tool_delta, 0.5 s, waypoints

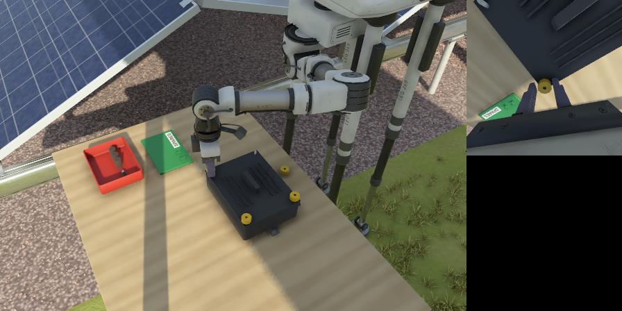R -66 830 793, 0 100 0, 15 0 -99, 32. Base. Camera 914, 0 70 71, 100 0 0

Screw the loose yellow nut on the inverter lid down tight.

R500500499501500362500 B499500500
